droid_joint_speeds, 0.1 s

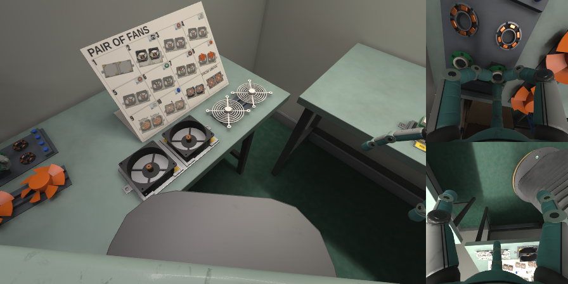R joints 110 80 -91 137 -117 125 91, 297 -354 196, 0 0 -100, -24 97 0, 142, tips 0 -82 147, 71 41 147, -71 41 147. L joints 69 94 -84 88 -114 88 -115, 309 644 33, 0 0 -100, 13 -99 0, 20, tips 0 19 132, 16 -8 132, -15 -9 132. Torso joints 318. Base. Camera 96 7 543, 57 5 -82, 8 -100 0

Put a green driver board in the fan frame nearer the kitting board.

[0.00, 0.00, 0.00, 0.00, 0.00, 0.00, 0.00, 0.00, 0.000, 0.000, 0.000, 0.000, 0.000, 0.000, 0.000, 0.000, 0.000, 0.02, -0.02, 0.24, 0.69, -0.38, 0.45, 0.53, 0.96, 0.000, 0.000, 0.000, 0.000, 0.000, 0.000, 0.000, 0.000, 0.000, 0.000, 0.000, 0.000, 0.00]
